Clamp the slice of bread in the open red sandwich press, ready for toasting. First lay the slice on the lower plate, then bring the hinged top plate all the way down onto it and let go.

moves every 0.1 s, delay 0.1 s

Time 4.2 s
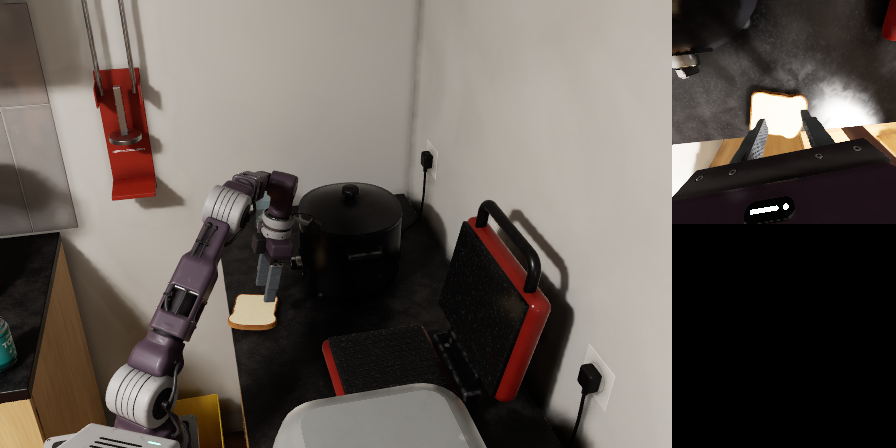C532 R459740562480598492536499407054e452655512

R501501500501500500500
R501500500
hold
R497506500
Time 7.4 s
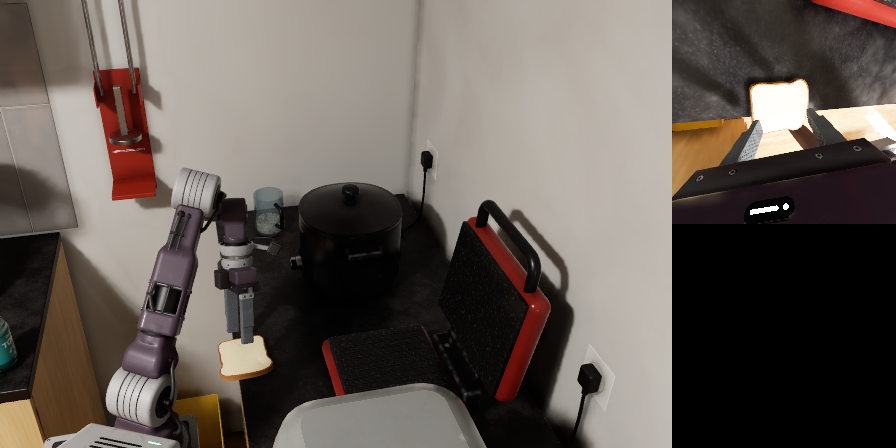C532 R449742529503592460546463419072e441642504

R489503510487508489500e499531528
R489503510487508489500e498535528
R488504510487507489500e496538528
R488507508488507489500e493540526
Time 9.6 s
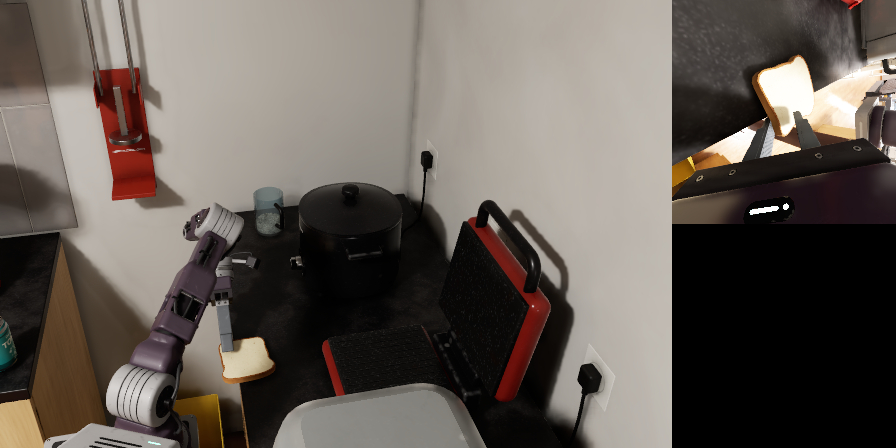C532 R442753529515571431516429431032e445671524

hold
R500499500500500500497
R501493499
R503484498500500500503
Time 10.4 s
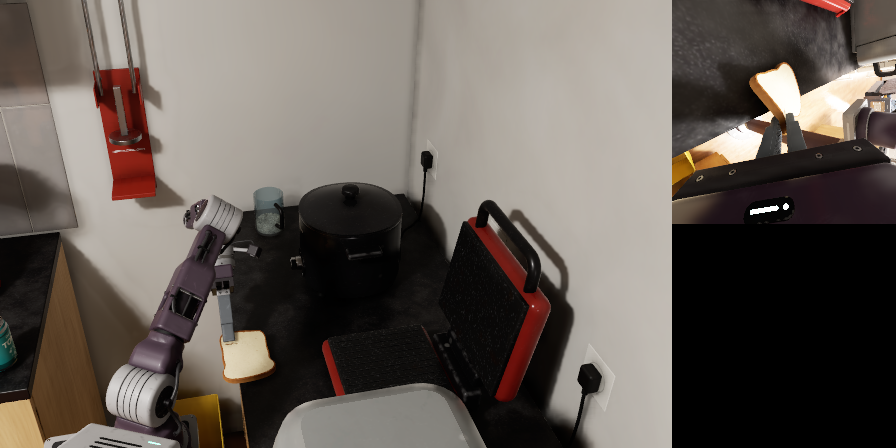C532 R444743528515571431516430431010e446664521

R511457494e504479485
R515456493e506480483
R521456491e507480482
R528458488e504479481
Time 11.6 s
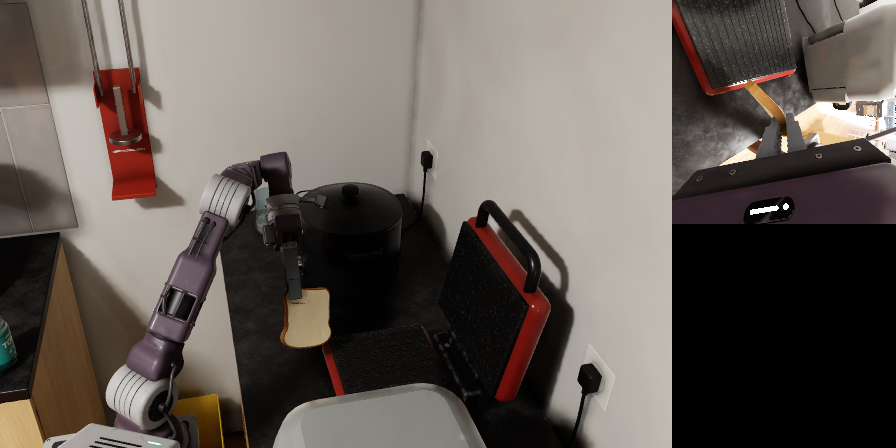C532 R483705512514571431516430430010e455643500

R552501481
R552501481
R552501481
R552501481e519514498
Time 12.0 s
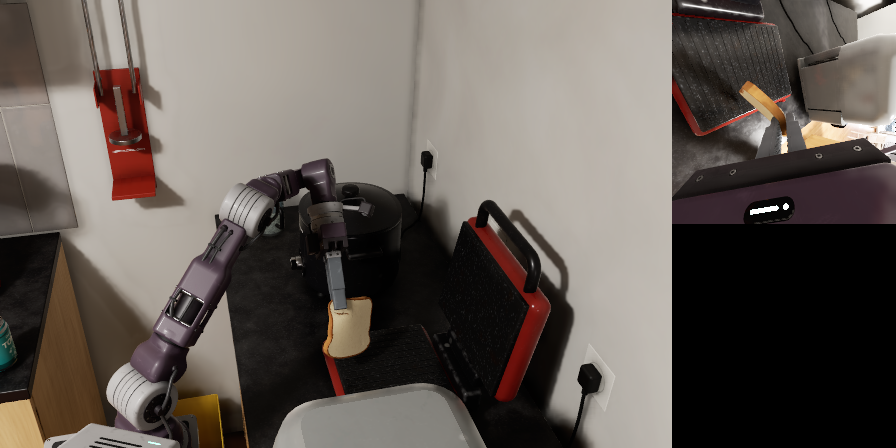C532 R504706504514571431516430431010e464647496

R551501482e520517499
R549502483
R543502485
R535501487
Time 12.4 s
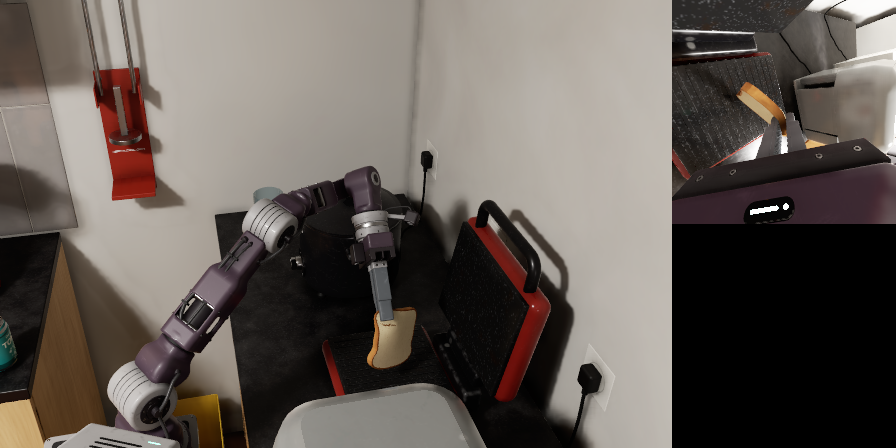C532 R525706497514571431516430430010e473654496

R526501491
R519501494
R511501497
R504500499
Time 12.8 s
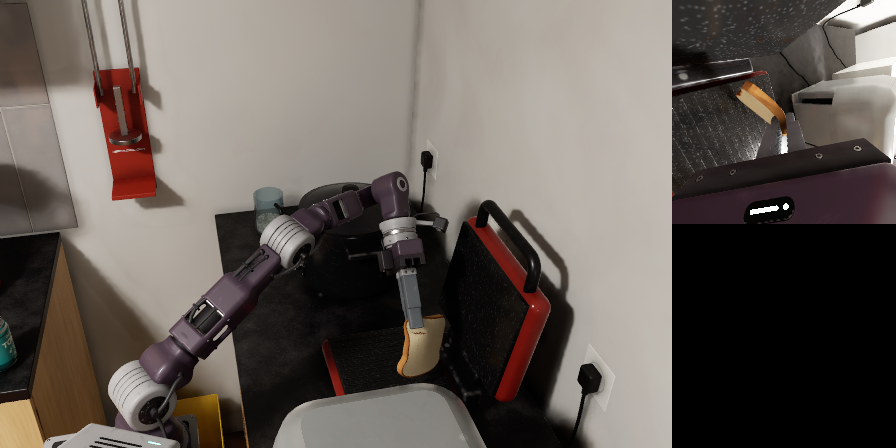C532 R536706493514571431516430431010e479662496

hold
hold
R492508505
R484517509
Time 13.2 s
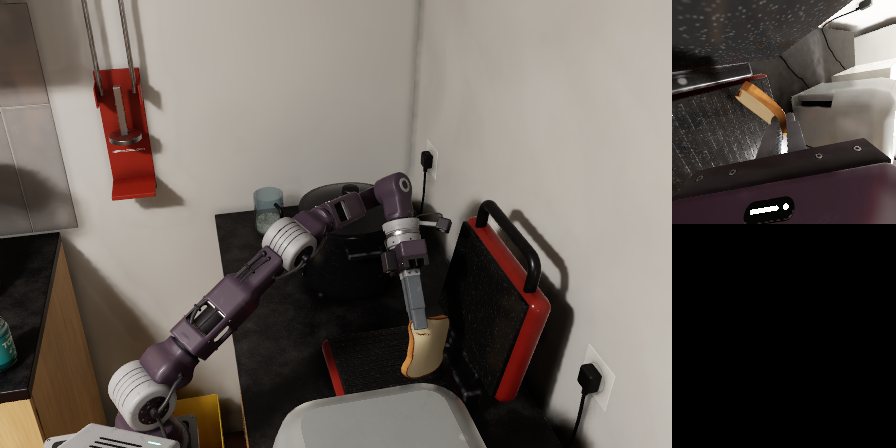C532 R537706492515571431516429431010e480663496

R478522512
R477524513
R476527514
R477528513
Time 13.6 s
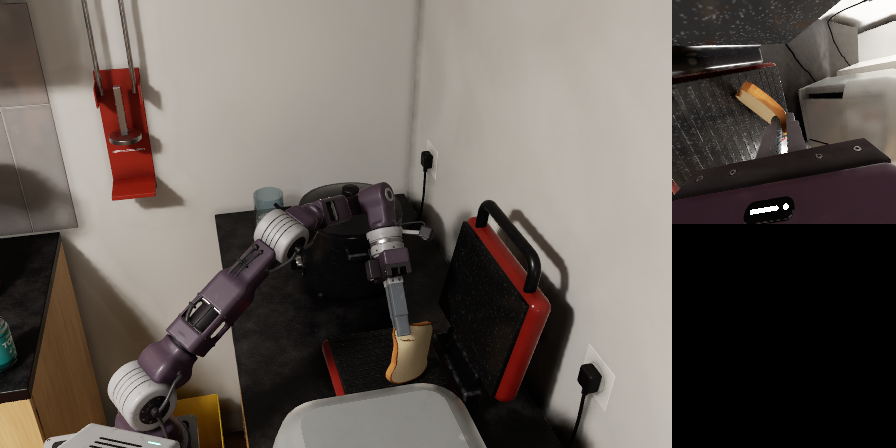C532 R529715497516570431515429431010e476659497

R480529511
R483530509
R487528507
R490524506e503507503
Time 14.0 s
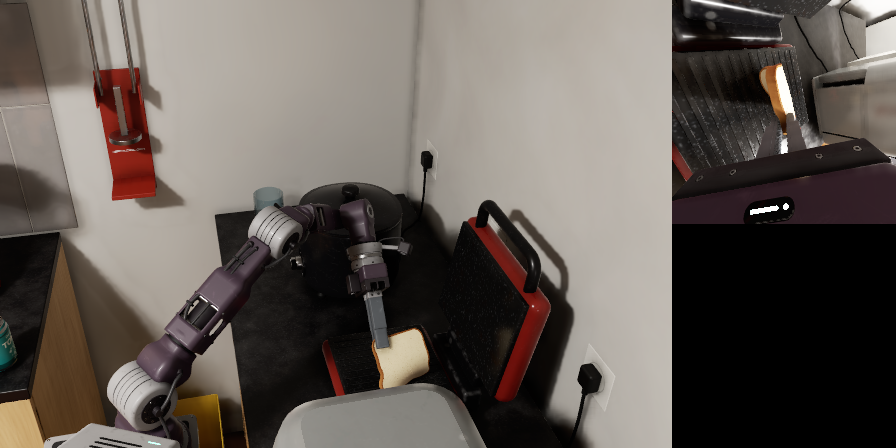C532 R521727501516570431515429431010e474659500

R494518504
R496512502500500500520
R497507501
R499503501
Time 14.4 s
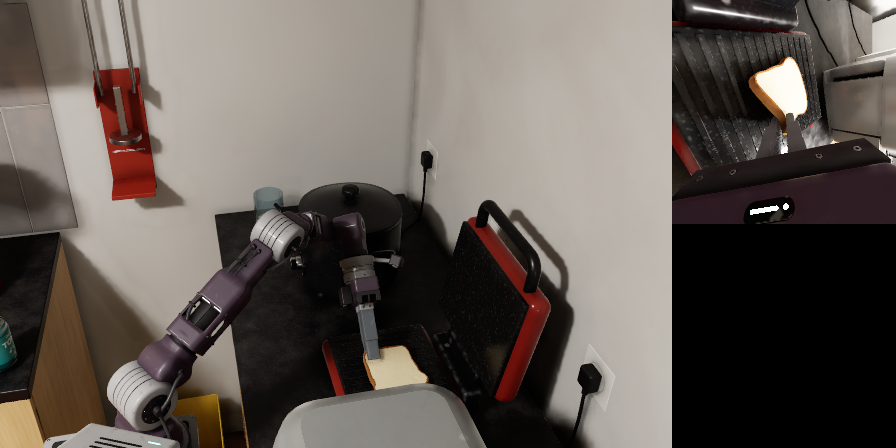C532 R517735503516570431515429431010e474662502

hold
hold
hold
R498489509501500500516
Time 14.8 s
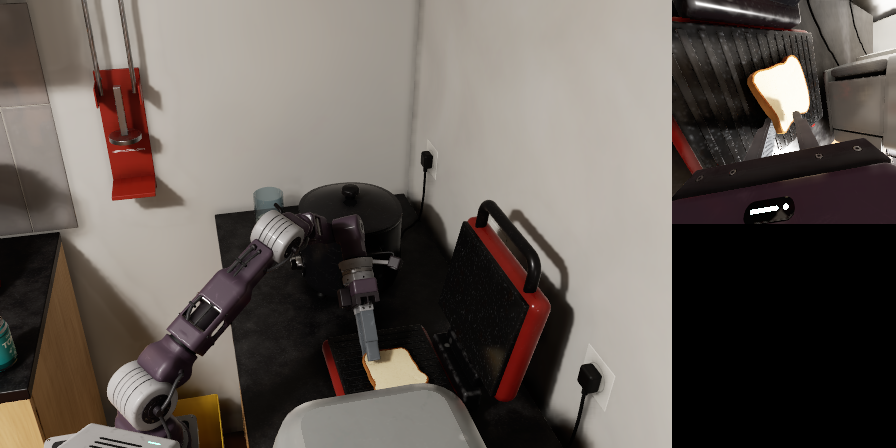C532 R517736504516570431515429431030e474663502

R497477518501499500500
R500466522500494500500
R505461520499488500500
R513460512499483499500
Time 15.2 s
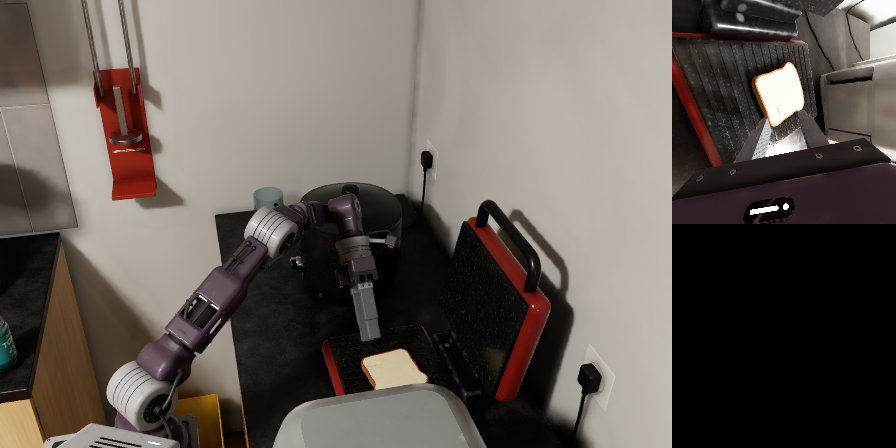C532 R517725511519571432520430432046e471662504

R520461503499481499500
R523463498499481499500
R522465496499481499500
R521468496500481499500
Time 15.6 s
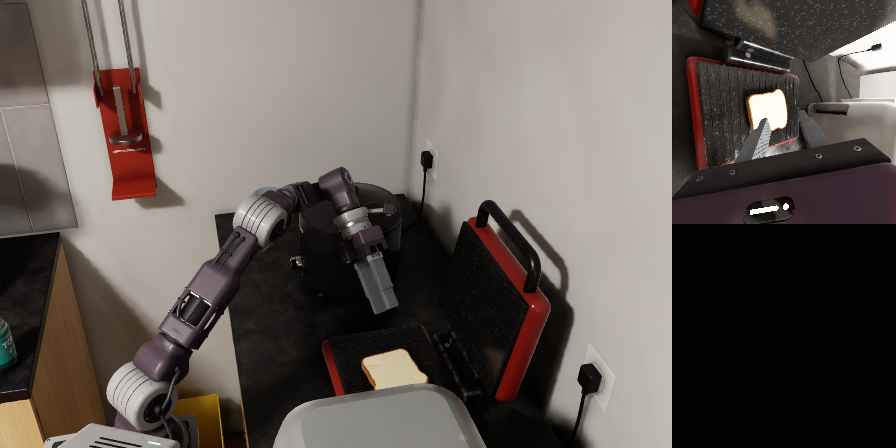C532 R525709512537570439536429440046e468653500

R521469497500481499500
R520470498499481499500
R520470497499481499500
R520470497500482499500e496481474
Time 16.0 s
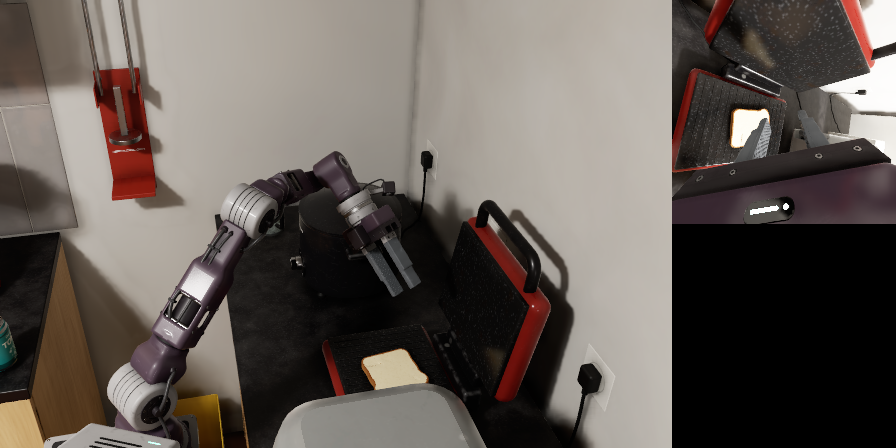C532 R534696511553569452551428453046e465643491

R519470498500482499500
R518471498500481499500
R519471498500481498500
R519471498500481499500
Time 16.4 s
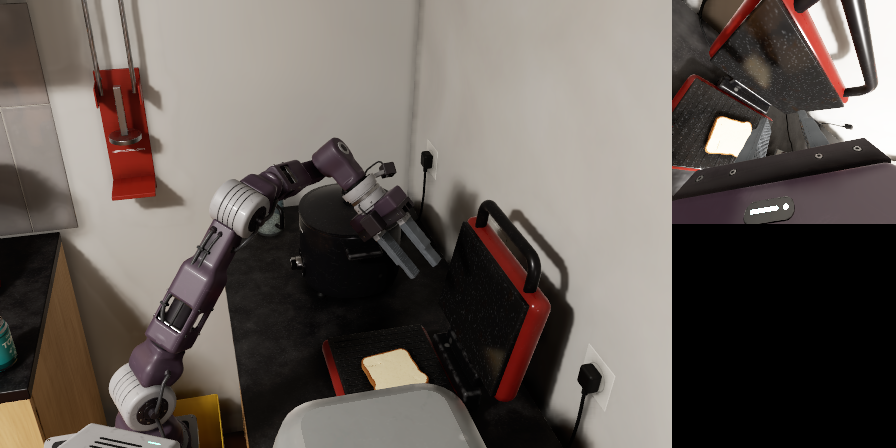C532 R542684509565569468561428468046e462636481

R519470499500481499500
R519469498500481499500
R518469498500481498500
R520468498500481498500
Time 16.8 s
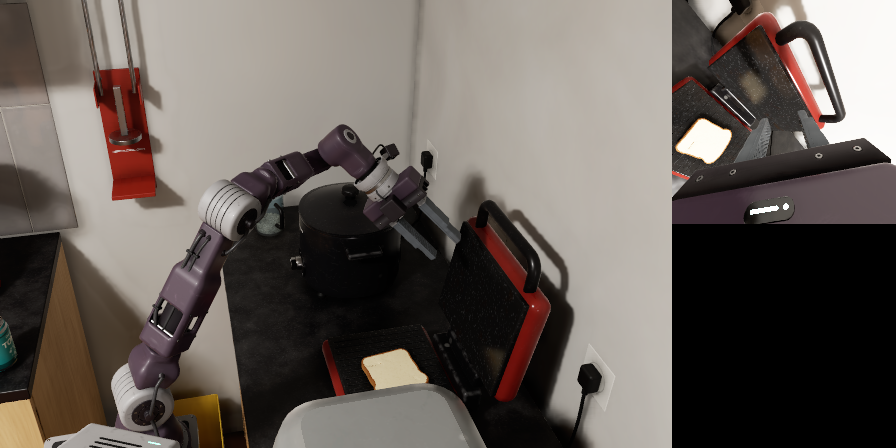C532 R550671509572568487567427487046e460631471

R521468498500482499500
R527472499499482499500
R534480501499482499500
R539496504500484499500
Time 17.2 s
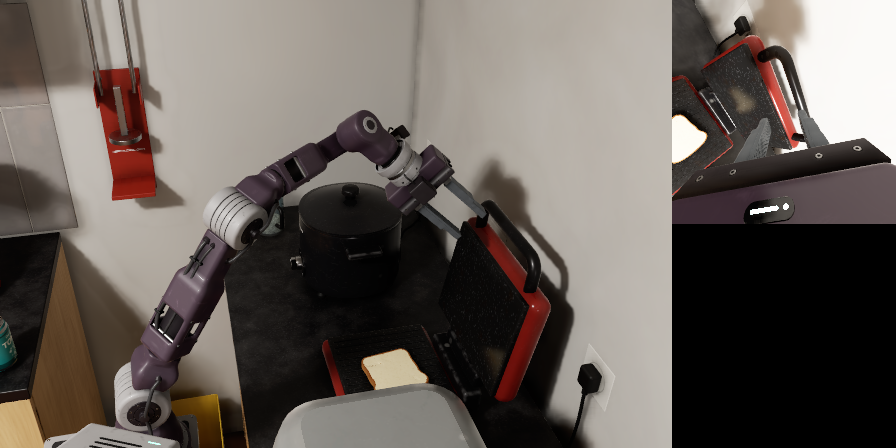C532 R560659508573568506568426506046e463631466

R539512506500488499500
R534520507500494498500
R527522506
R519517505
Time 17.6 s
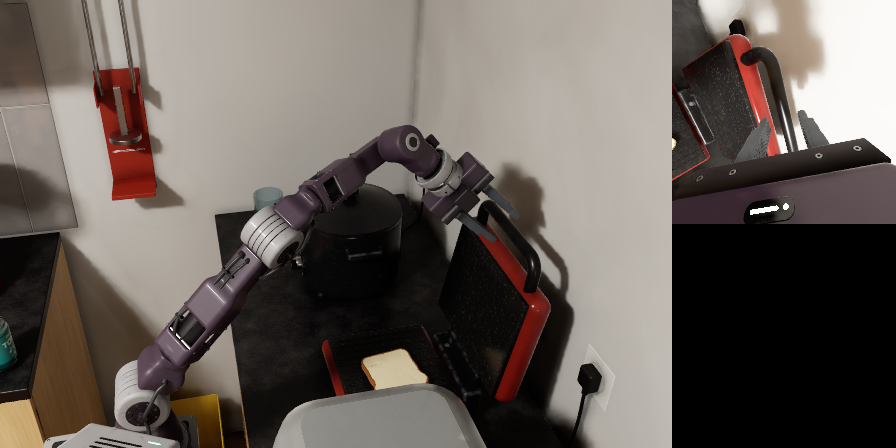C532 R575663510572567516566426515046e476640467

R513513504
R507507502
R503503501500500500500
hold
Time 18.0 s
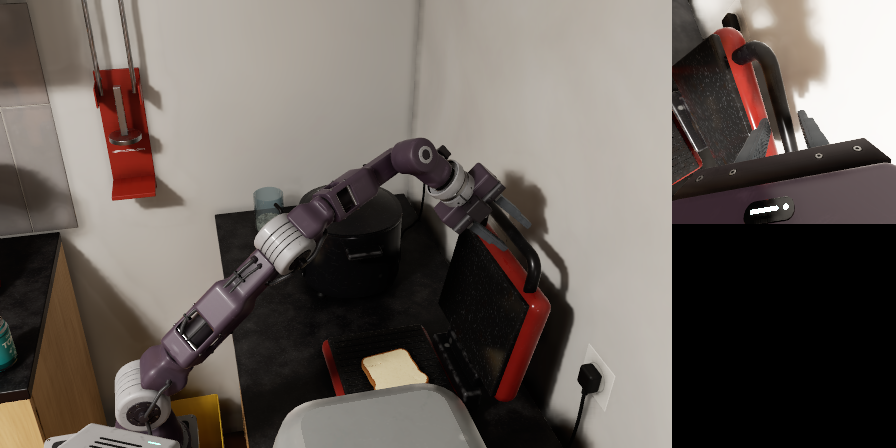C532 R580668512573567516565426515046e480645470

hold
R500500500500500500470
hold
hold
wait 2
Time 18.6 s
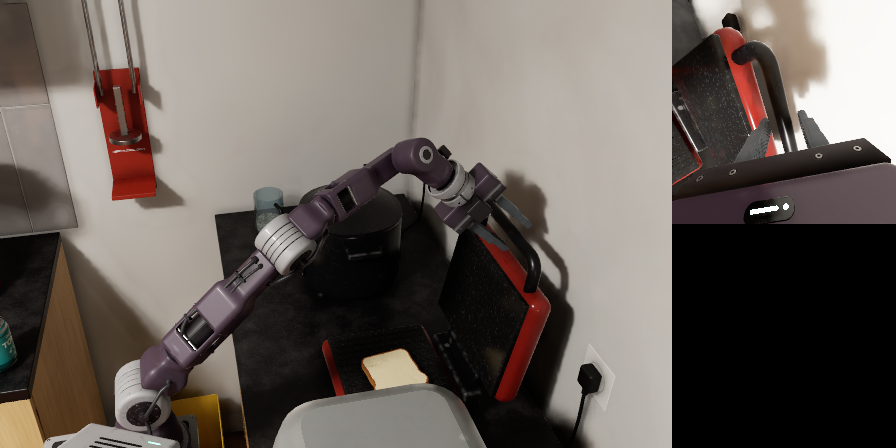C532 R580668512572567516565426515042e480645470

hold
R498500500
R491499498499500502493
R481498496499500504504
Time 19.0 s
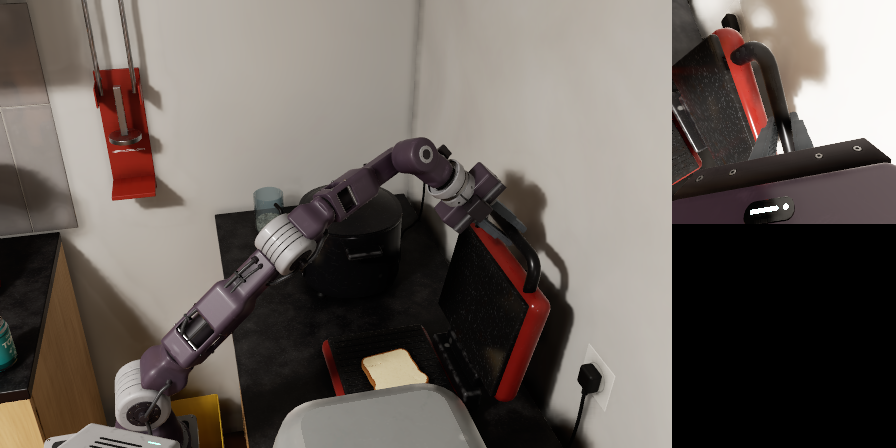C532 R580668512573567516565426515022e480645470

R468498493498500507500
R458499491498500509500e479478482
R450502489497500511500
R445506488497500513500
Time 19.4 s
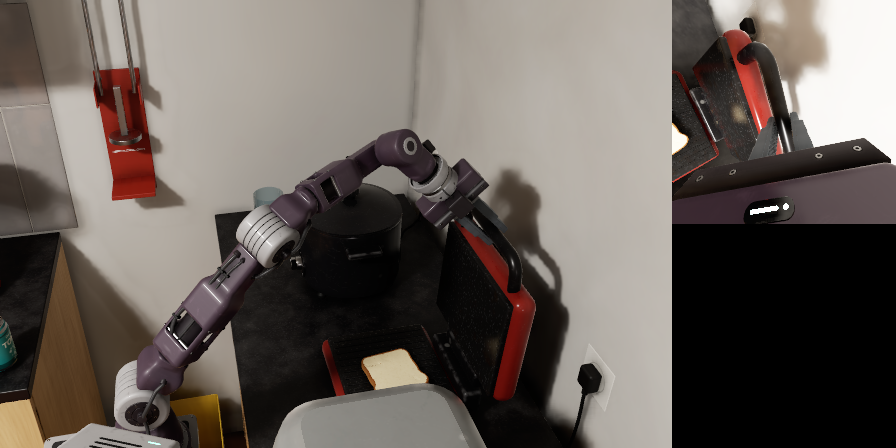C532 R568666509568571516570430515022e473637464

R444512488497500513500
R444515488497500513500
R446519488497500513500
R447522488497500512500
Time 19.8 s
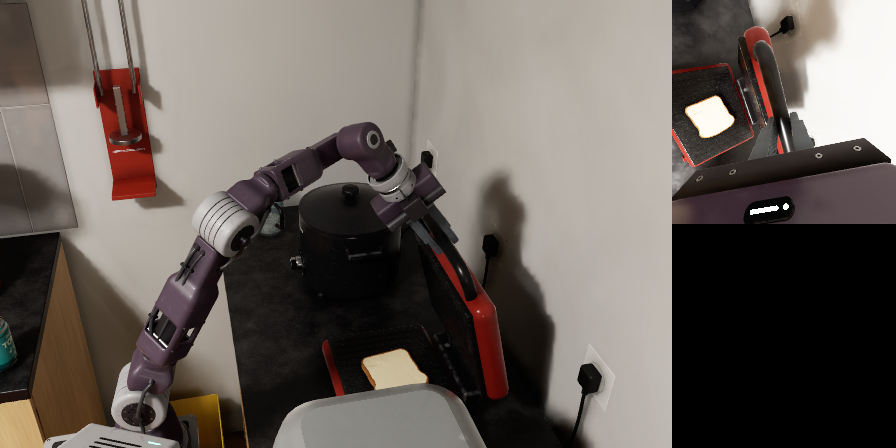C532 R545669504556582513580443518022e459627457

R448525489497500513500
R449528489497500513500
R452531490497500513500
R455534490497500513500
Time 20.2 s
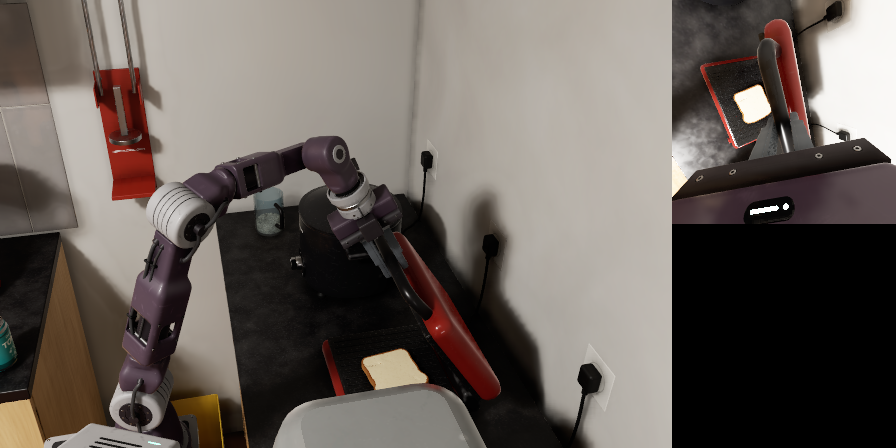C532 R523679499543590510588456520021e445622454

R458537491497500513500
R460541491497500513500
R464543492497500513500
R467545493497500513500
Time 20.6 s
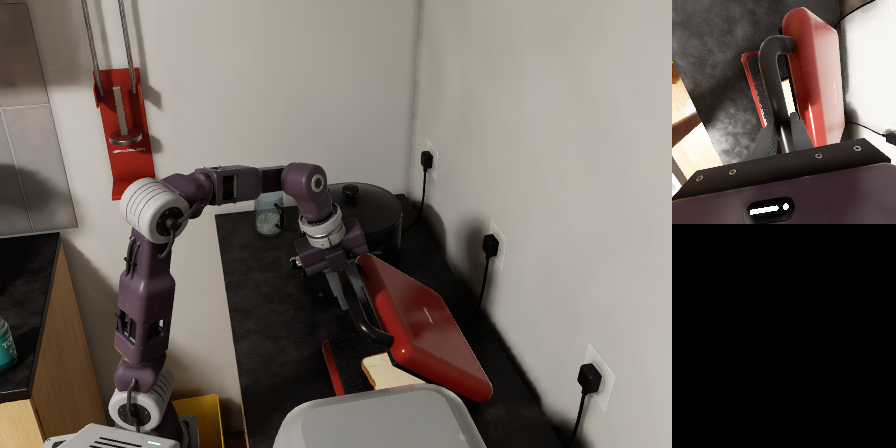C532 R505695495527596506594472522021e438620453

R472547494497500512500
R476547495498500512500
R481544496498500510500e529508499
R486541497498500510500
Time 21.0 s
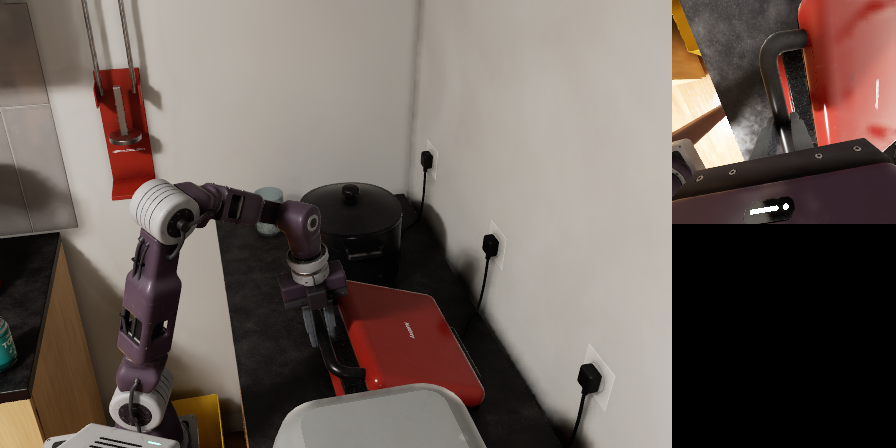C532 R493715492511599503597488522022e442621454

R490536498498500509500
R493532499499501507500
R495526499499501506500
R496521499499501506500
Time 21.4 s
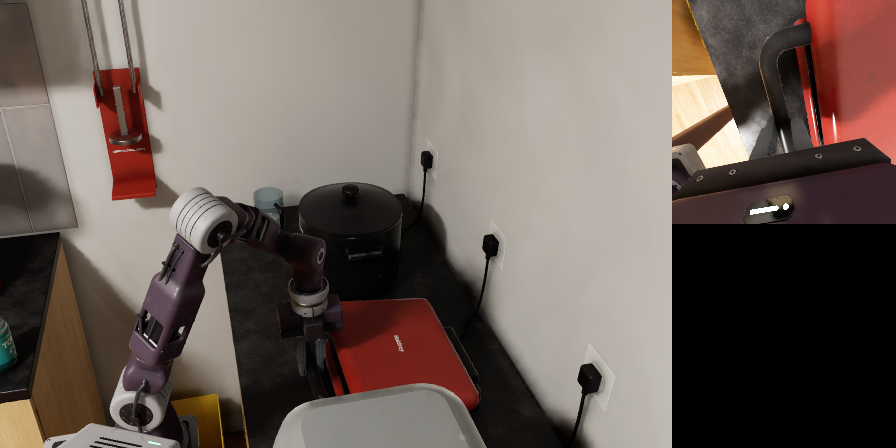C532 R488732491500600500597500523021e455625455

R498515500
R498511500500500503500
R499507500
R499505500500501502500
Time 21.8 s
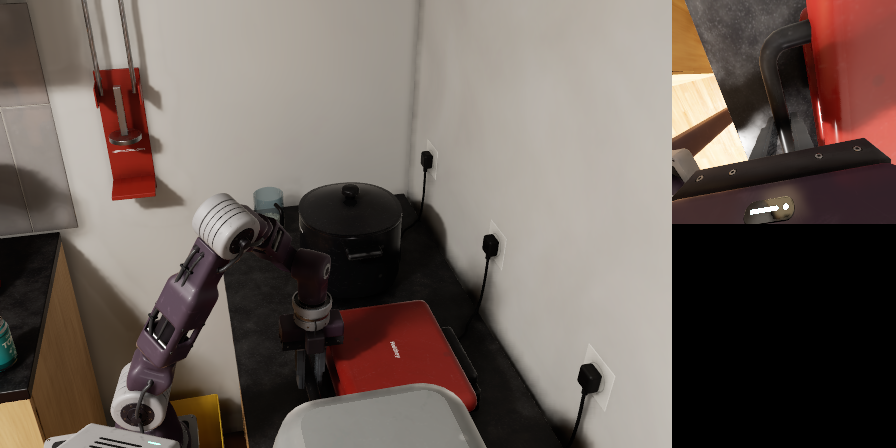C532 R487738491495600498597505523021e461628456

hold
hold
R499503500500500501516
hold
hold
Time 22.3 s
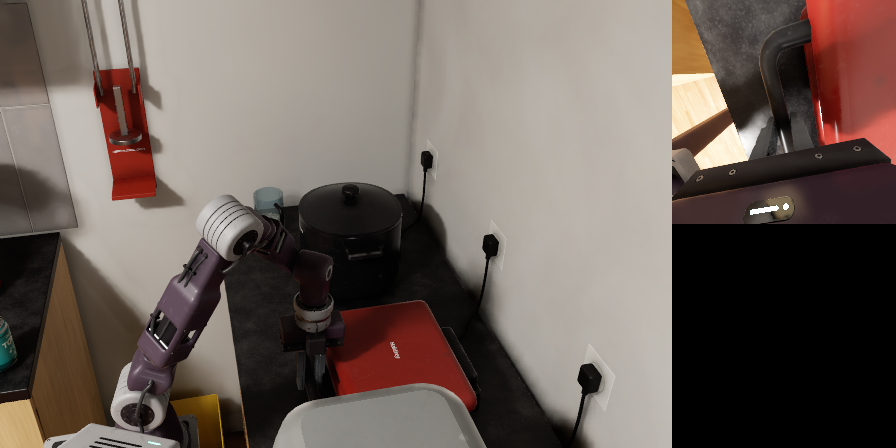C532 R487739491494600498597506523022e462629456

hold
hold
hold
R500497500
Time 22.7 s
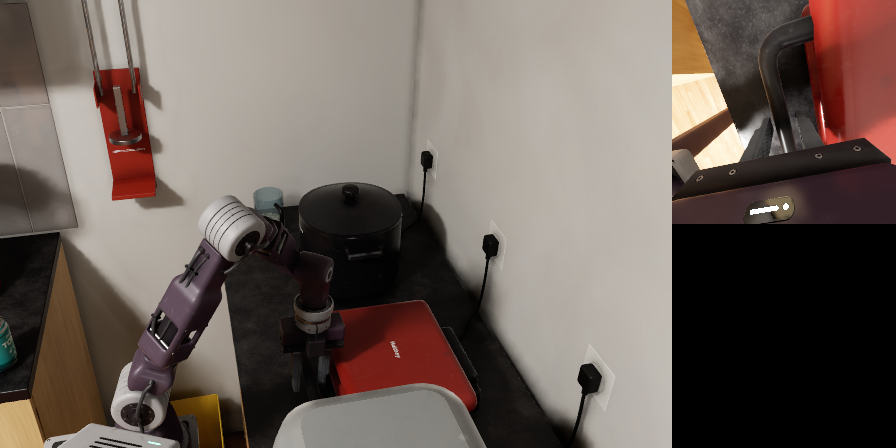C532 R486740490493600498597507522038e463629456

R501485500
R502471501
R503458501
R502450500
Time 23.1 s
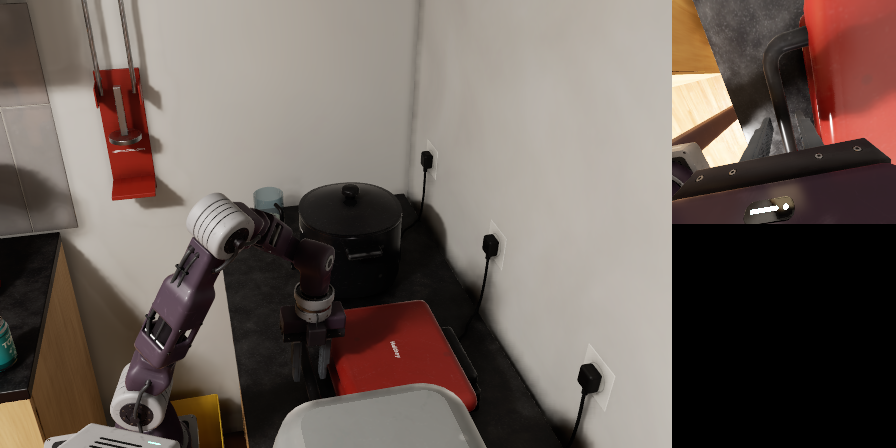C532 R487731491493600498597507522038e459627455

R501452500
R500458500
R500467500
R500476500
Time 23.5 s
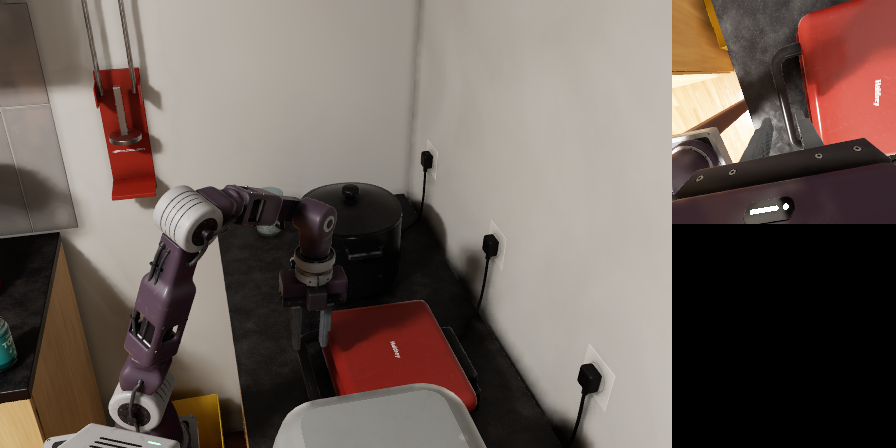C532 R487712491494600498597506522038e449623453

R500487500
hold
hold
hold
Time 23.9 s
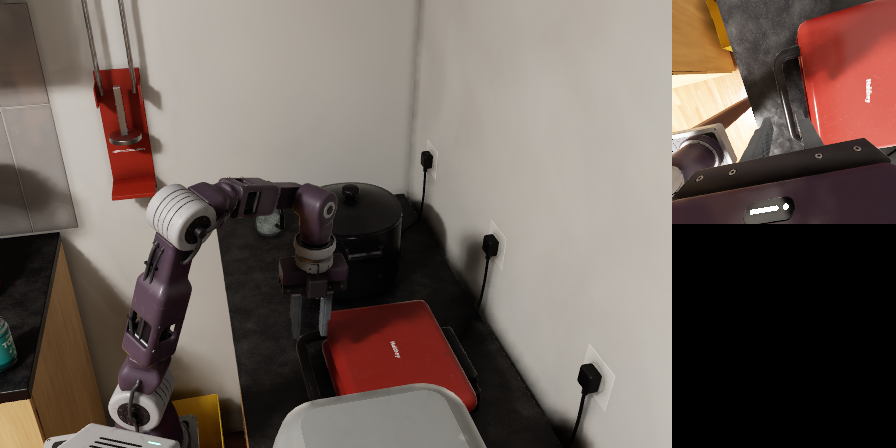C532 R487707491493600498597507522038e447622452

hold
hold
hold
hold
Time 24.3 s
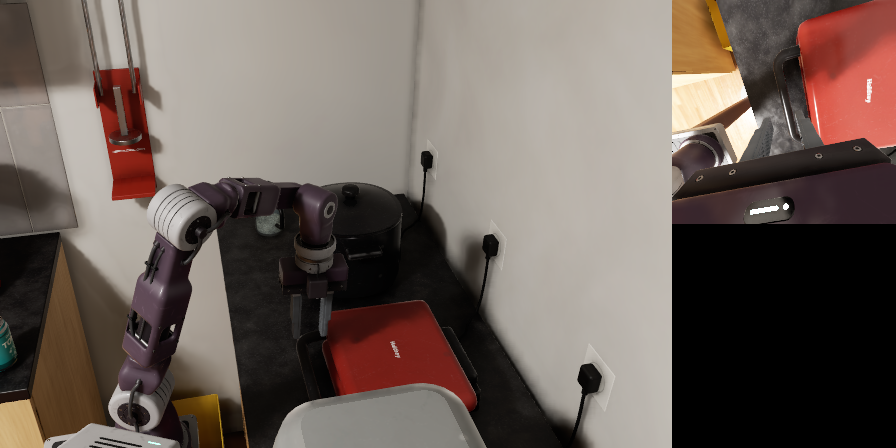C532 R487707491493600498597507522038e447622453

hold
hold
hold
hold
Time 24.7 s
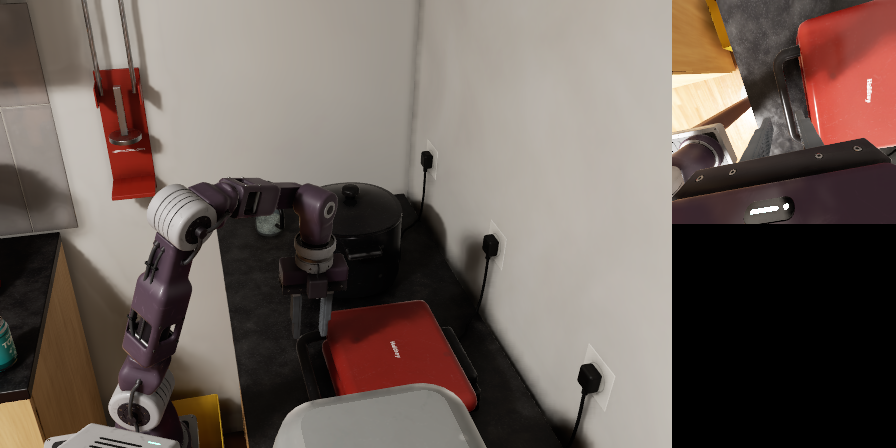C532 R487707491493600498597507522038e447622453

done
